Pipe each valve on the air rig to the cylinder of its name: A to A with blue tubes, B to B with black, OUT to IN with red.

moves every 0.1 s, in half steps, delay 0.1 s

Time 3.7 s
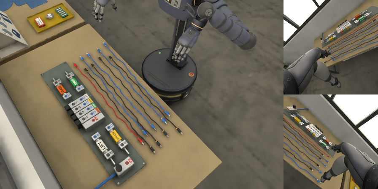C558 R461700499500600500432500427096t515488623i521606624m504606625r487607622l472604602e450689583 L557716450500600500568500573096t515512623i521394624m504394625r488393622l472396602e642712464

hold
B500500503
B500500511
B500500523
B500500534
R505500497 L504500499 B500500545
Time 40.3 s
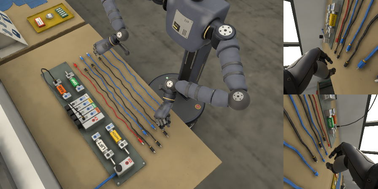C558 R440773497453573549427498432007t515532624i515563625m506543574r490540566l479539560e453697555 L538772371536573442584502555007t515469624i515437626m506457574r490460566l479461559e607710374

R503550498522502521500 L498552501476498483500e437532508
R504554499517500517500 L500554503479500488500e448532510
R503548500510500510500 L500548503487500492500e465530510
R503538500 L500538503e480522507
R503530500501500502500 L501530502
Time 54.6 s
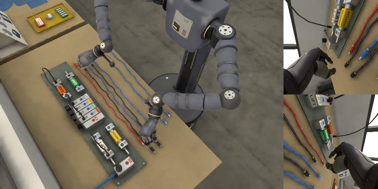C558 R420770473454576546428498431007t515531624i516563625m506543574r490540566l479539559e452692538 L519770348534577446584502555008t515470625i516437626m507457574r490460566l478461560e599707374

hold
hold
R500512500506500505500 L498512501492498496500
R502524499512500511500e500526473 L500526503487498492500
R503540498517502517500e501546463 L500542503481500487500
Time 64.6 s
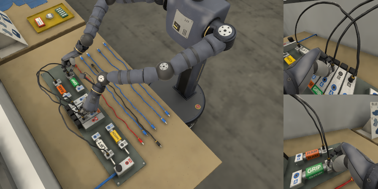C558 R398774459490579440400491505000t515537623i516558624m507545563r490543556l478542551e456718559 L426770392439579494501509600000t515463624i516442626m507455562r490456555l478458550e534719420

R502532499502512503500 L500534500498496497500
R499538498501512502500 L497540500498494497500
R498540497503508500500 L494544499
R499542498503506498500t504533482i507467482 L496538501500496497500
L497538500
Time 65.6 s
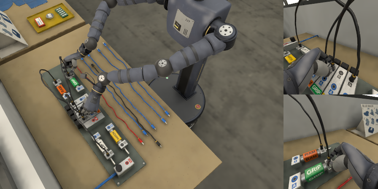C558 R398775459481578440402487514000t517539623i516560625m507545563r490543556l478542551e456722557 L426772392438578489498513599000t518461624i516441626m507455562r490456555l478458550e532721425

R496522498504500495500 L498524497507500495500
R496512498503500490500 L498512497509500496500
R496500498502500489500 L498500494509498496500
R494492499501500492500e494482499 L499492496509498496500
R497490500501500494500 L499490496506500498500
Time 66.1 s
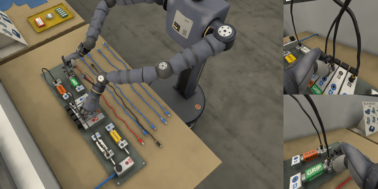C558 R398775459486580441401493514000t516538623i516559625m507545563r490543556l478542551e456719557 L426771392440580493498507600000t516462624i516441626m507455562r490456555l478458550e533720422

Rt504530485i506470485
Rt505534482i507468482
hold
hold
hold
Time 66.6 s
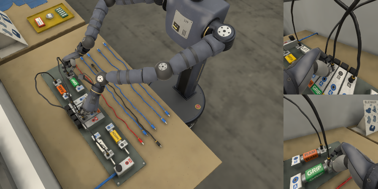C558 R398775459487580441401494514000t515538623i516559625m507545563r490543556l478542551e456718557 L426771392440580494498506600000t515462624i516441626m507455562r490456555l478458550e533719421

hold
hold
hold
R500496500t503520492i503481492 L502496499t504466482i508538479m500500501r500501501l500500501
R498498501t500502499i500498499 L502498499t502480491i504524489m500502503r500502504l501502502
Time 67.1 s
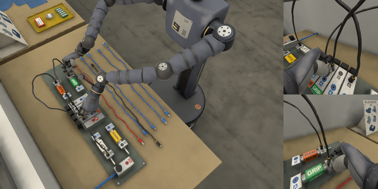C558 R398775459487580441401494514000t515537623i516559625m507545563r490543556l478542551e456718557 L426771392440580494498506600000t515462624i516441626m507455563r490457556l478458551e533720421

R500500500t500499500i500501500 L500500497t500499498i501505497m499500506r500503507l501503504
Rt500498500i500503500 L500500497t500507500i499496499m499501507l501502505
R501502502 Lt500506500m500500506
R502500503 L503496498t500506501i498496500m500500506r500500502
R504486509t501501499i500499500 L510484498t500503501i498496500r500500502l500500502
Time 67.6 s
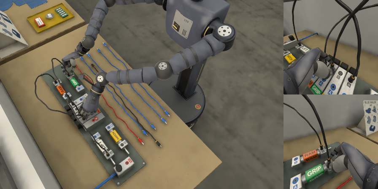C558 R398774459487580441401494514005t515534624i516562625m507545563r490543556l478542550e456718557 L426771392440580494498506600007t515469624i516438625m507457571r490459563l478461556e533720421

R507468517i500498500 L522466497t500500501m500500504r500500502e520480449
R514446527506498501500 L545444498498502497500t500499500m500500503r500500502e538468419
R521434534512494504500t500497500i500499500m500500502r500499502l500499501 L570434499496506491500m500500501r500500502l501500502e552462404
R529438534518490505500t500497501i500501500m500498507r500498506l501498505 L592442502493512483500i499500500
R536450531523488506500t500497501m500499504r500498504l500498504 L603456503490516475500i500501500m500500499
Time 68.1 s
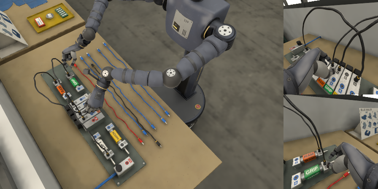C558 R402761466487584447401491510005t515533623i516561625m507545565r490542558l478541552e456711566 L439758392445583493503510599008t515469624i515435625m506456575r490459566l479461559e544712402

R538462527527486508500i500502500m500499507r500497504l500499506 L607468503488518472500i500502500
R539466524529484509500t500499501m499501504r500498504l500499504 L609472502488518472500e567462436
R538472522530484508500i499501501l501499504 L609480499486518470500e564458445
R538478520532484507500m500500502l501500502e499472506 L607484496485520469500
R535486515533482509500m500500502r500500502 L600492489485520469500
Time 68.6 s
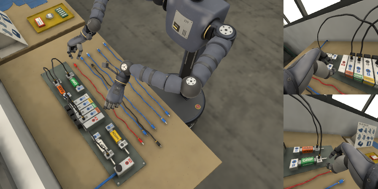C558 R412753473486594469402483492008t515531624i515563626m506544572r490539564l479539559e457704570 L468752392465593489522519596007t515469624i515437625m507457575r490459566l479461559e562703385

R531492513531482510500l500500501 L592500482487520468500
R528502512533484509500m500500502r500501501 L583506476486520466500
R527506510533484509500r500501501 L578510472484520467500
R523512508530484508500 L573514468485518469500
R522516507530484508500e496500491 L568518464486518470500e547482484
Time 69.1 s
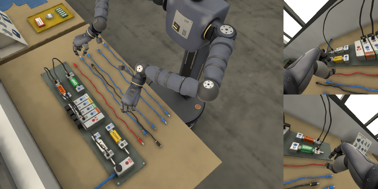C558 R419754477481598494406480472008t515531625i515563626m506544574r490540566l478539560e456702568 L491754385490597480544522587007t515469624i515437625m507457575r490459566l479461559e577698378

R522518507533484509500e493494480 L563520461486518470500
R521522505533484509500 L560522460485520469500
R520526503531484510500 L556526458485520469500
R520528503531482510500 L554528455485518472500
R518530505533482509500 L554528455485518472500
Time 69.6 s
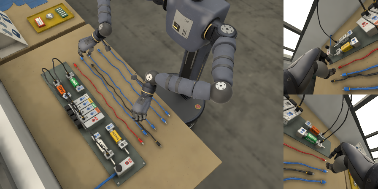C558 R424760480471594519414484452008t515531625i515563626m506544574r490540566l478539560e454702562 L507760373512594467564518574007t515469624i515437625m507457575r490459566l479461559e588696375

R518530505533484509500 L555528456485520469500e537492494
R518530505531484510500e494502467 L554528455485520469500e531490495
R518528502530484508500 L554530455485518472500
R517528503530484508500 L551528457486516473500
R515528504527486508500 L547528462487516475500
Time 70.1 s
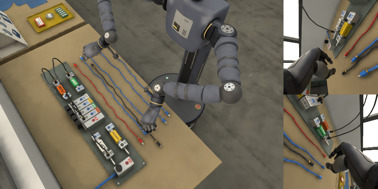C558 R428767482460582540423493436008t515531625i515563626m506544574r490540566l478539560e453703554 L522767361529582451580507560007t515469624i515437625m507457575r490459566l479461559e597695374

R512520504519490506500 L535518470492512481500
R507512503512494504500 L522512482494508487500
R504506502 L511504492
L503502498499502498500
R500500500500500500500
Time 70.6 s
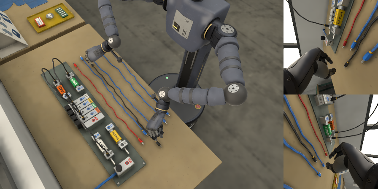C558 R430770482455576546427498432008t515531625i515563626m506544574r490540566l478539560e452704551 L528770356534576445584502554007t515469624i515437625m507457575r490459566l479461559e601696373

hold
R502500499t500504500i501496500
R505510497505500504500t501508498i502491498m500500499l500500499 L500510503495500496500
R509522491509500509500t500503500i501496500m500499500l501500500 L500522503490498492500e470508502
R512538486516500516500t500510497i501490496m500500499r500500499l501500499 L498538501482498488500e449516504
R516548481521502519500t499499501i499502501m500500501r500500501l501500500 L497548502477500484500
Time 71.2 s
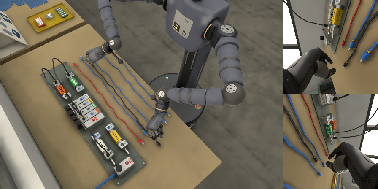C558 R431773481452572549427498432000t516536624i517557625m506543574r490540566l479539560e452707544 L528773356537572441584502555007t515469624i515437625m507457575r490459566l479461559e595698374

R515550482519502516500r500500501 L498552504479500488500e461552508
R511548488512500511500 L500550503484500492500e474556508
R508540497506500505500 L503544500e479536508
R503530500 L501532502e485520506
R500520503 L500522503e491514504
